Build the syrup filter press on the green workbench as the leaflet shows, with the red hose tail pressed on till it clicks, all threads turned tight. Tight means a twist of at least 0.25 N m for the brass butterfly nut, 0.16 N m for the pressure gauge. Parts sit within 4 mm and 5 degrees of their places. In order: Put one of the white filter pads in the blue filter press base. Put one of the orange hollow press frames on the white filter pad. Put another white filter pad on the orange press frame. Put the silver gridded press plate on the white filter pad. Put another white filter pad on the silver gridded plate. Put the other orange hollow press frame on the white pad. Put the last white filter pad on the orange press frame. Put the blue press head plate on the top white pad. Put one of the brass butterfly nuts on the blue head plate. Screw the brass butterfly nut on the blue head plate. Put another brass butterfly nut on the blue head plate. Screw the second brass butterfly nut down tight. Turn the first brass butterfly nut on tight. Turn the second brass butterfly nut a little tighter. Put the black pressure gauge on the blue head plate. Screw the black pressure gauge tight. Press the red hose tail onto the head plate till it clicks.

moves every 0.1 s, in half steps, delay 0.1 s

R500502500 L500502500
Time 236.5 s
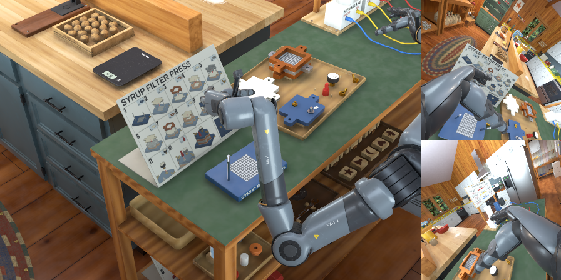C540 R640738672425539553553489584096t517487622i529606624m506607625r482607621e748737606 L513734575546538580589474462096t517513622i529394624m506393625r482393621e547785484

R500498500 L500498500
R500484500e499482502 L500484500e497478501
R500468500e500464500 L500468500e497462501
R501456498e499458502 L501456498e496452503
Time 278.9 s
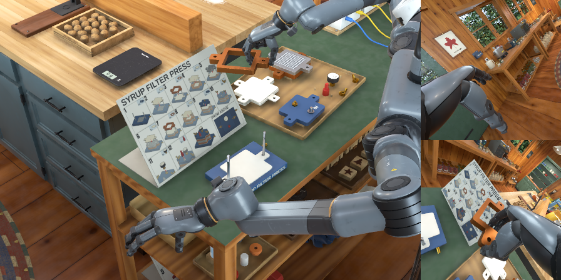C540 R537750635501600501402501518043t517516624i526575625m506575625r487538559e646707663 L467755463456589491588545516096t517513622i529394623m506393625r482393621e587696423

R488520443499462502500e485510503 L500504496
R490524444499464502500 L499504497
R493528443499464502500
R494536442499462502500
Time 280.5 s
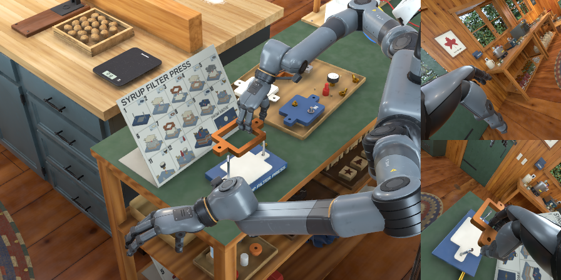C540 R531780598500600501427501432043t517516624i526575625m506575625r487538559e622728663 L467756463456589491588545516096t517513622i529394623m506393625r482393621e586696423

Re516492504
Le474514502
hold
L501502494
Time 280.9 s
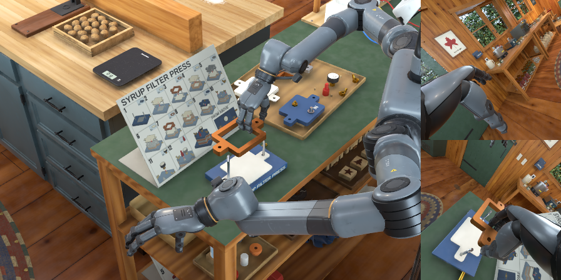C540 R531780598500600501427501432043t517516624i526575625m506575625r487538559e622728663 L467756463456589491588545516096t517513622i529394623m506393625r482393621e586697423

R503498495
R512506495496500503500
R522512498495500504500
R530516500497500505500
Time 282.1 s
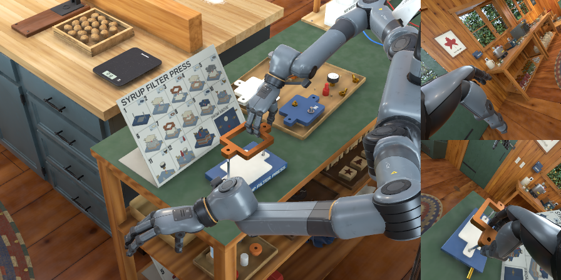C540 R537786600497600498427496432043t517516624i526575625m506575625r487538559e629727664 L467755463456589491588545516096t517513622i529394623m506393625r482393621e587698423

hold
R503502495
L502504497
R501502494 L502504497
hold
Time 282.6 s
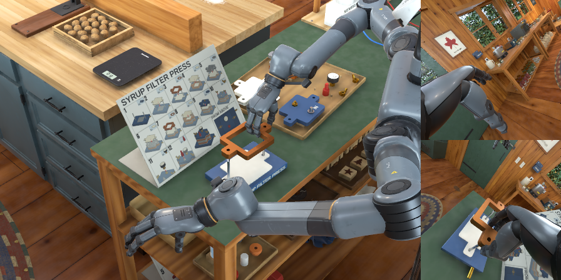C540 R537786600497600498427496432043t517516624i526575625m506575625r487538559e630727664 L467756463456589491588545516096t517513622i529394623m506393625r482393621e587698423

hold
hold
R504500493
R504502493
R504504493
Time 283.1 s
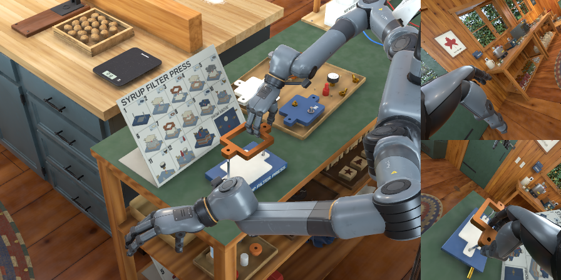C540 R537786600497600498427496432043t517516624i526575625m506575625r487538559e630727664 L467756463456589491588545516096t517513622i529394623m506393625r482393621e587698423

R504508493
R501508494
R501508494502500501500
R502510492
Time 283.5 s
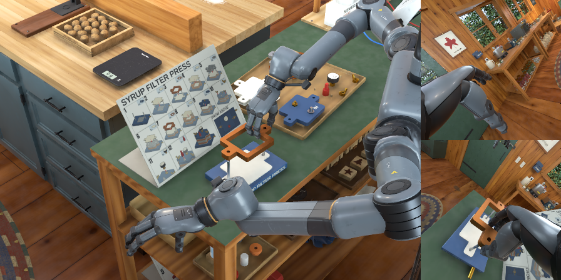C540 R537788600497600499427497432043t517516624i526575625m506575625r487538559e629728664 L467756463456589491588545516096t517513622i529394623m506393625r482393621e587698423

R504510493
R503506495 L501502494
hold
hold
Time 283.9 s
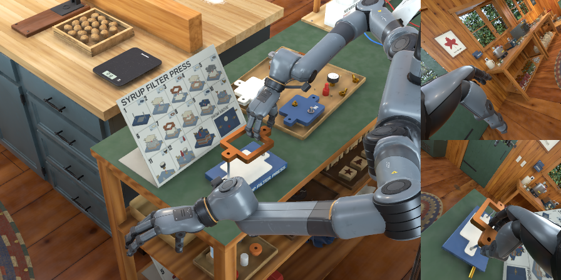C540 R537789600497600499427497432043t517516624i526575625m506575625r487538559e629729664 L467755463456589491588545516096t517513622i529394623m506393625r482393621e587698423

hold
R503516495
R502532492
R502544492
R504550493
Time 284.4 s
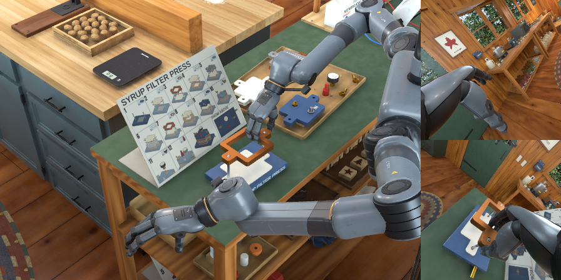C540 R537794600497600499427497432043t517516624i526575625m506575625r487538559e629732664 L467755463456589491588545516096t517513622i529394623m506393625r482393621e587698423

R505554496
R505554496 L502504497
R504548493
R504542493
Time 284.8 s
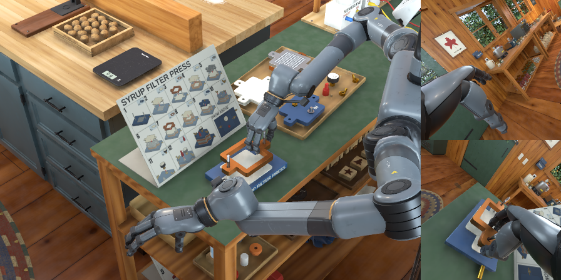C540 R537805600497600499427497432043t517516624i526575625m506575625r487538559e628739663 L467756463456589491588545516096t517513622i529394623m506393625r482393621e587698423

R504530493
R502516492
R504508493 L500502496
hold
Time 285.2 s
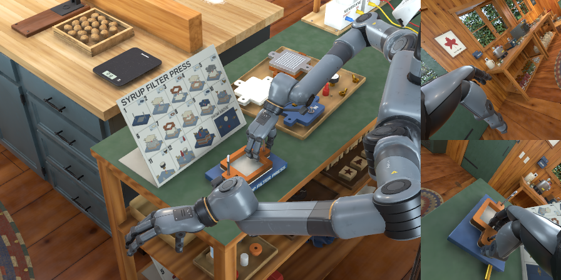C540 R537811600497600499427497432043t517516624i526575625m506575625r487538559e628742662 L467756463456589491588545516096t517513622i529394623m506393625r482393621e587698423

R504502493 L501502494
R504502493497498501500
R503502495 L500504496
hold
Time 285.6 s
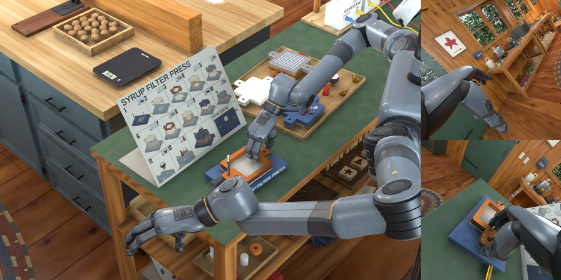C540 R537811600497600498427496431043t517516624i526576625m506575625r487538559e628741662 L467755463456589491588545516096t517513622i529394623m506393625r482393621e587698423

R503504495501500498500t504534490i498482495m500482494
Rt501512498i499494499m500494498
R503504495500500500500t500499500i500501500m500501500
Rt500499500i500501500
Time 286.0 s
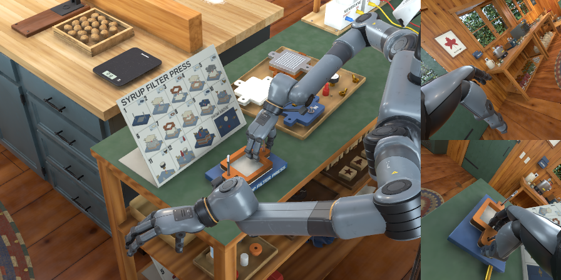C540 R537811600497600499427497431045t517515623i526576625m506576625r487538559e628741662 L467756463456589491588545516096t517513622i529394623m506393625r482393621e587698423

Rt500499500i500502500m500502500
Rt500499500i500502500m500502500
Rt500495500i501505500m500505500r500500501
Rt500491500i501509500m500510500r500501504
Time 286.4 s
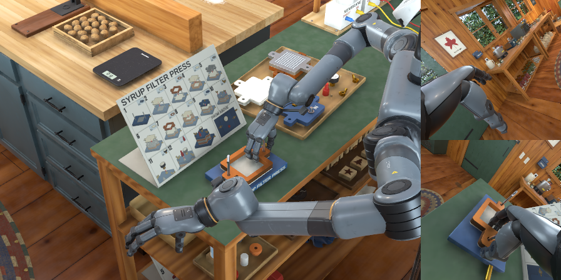C540 R537811600497600499427497431051t517512624i526579625m506579625r487537559e628741662 L467756463456589491588545516096t517513622i529394623m506393625r482393621e587698423

Rt500495500i501507500m500507500r500502506
Rt500499500i500503500m500503500r500502506
R504500493
R504484493t500502500r500501502
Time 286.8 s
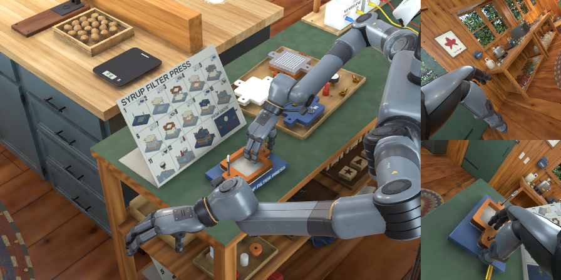C540 R537811600497600498427497431062t517507624i527586625m506586625r487540566e628741662 L467756463456589491588545516096t517513622i529394623m506393625r482393621e587698423

R501466494
R501442494
R501424494
R504418493
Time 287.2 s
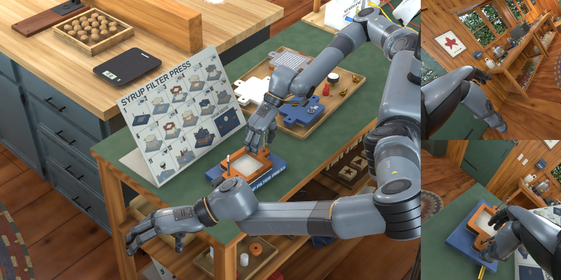C540 R537796600497600499427497431061t517508624i527586625m506585625r487540566e629735664 L467756463456589491588545516096t517513622i529394623m506393625r482393621e587698423

R503416495
R500414500e515444506
R498414508500502500500e518444505
R495412522500504500500e523444504 Le475508504
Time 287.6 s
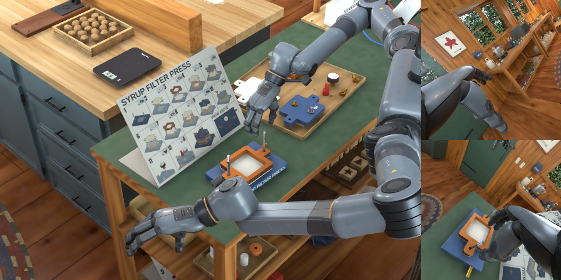C540 R537779601496600498427496432061t517508624i527586625m506585625r487540566e631723665 L467755463456589491588545516096t517513622i529394623m506393625r482393621e586696423

R494412536501506498500
R494410547503508499500
R499416555500512500500
R513434567500516500500
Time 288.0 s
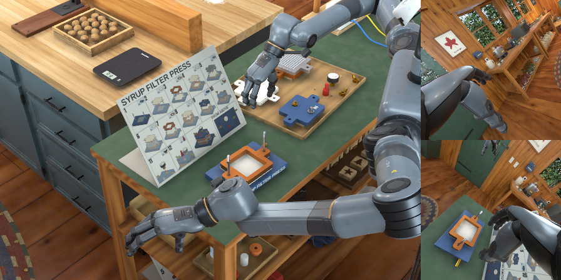C540 R536759612496600499423496437061t517508624i527586625m506585625r487540566e637713664 L467756463456589491588545516096t517513622i529394623m506393625r482393621e586697423

R528458577501520498500
R544490582501526498500 L501502498
R551520581501532498500
R550540576501536498500
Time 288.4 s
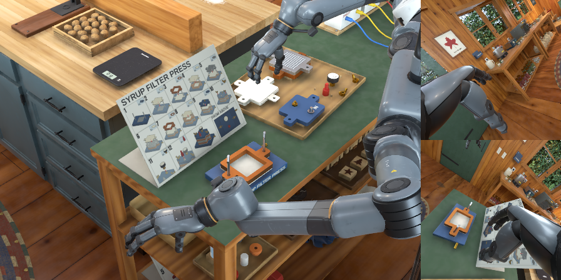C540 R546757633496600500410496456061t517508624i527586625m506585625r487540566e655702661 L467755463456589491588545516096t517513622i529394623m506393625r482393621e586697423

R545552568501536498500 L501504494
R535556561501536498500
R522558556500536500500
R509558551500536500500
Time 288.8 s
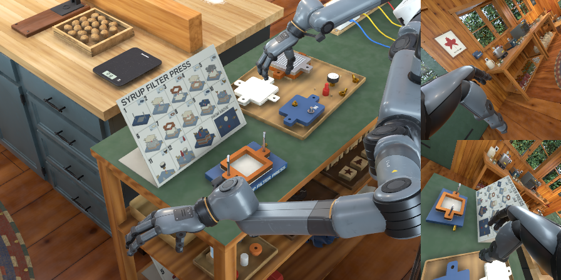C540 R552769647497600500402497482061t517508624i527585625m506585625r487540566e664695655 L467755463456589491588545516096t517513622i529394623m506393625r482393621e586697423

R501556548501536498500
R490554543501536498500
R481554538501538498500
R473554536501538498500
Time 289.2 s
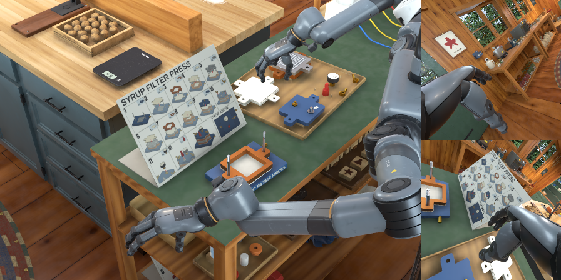C540 R550779657498600500400498507061t517508624i527585625m506585625r487540566e661700658 L467755463456589491588545516096t517513622i529394623m506393625r482393621e587697423

R466554536500536500500
R460556535500536500500
R454556534501538498500e440582526
R449558531501538498500
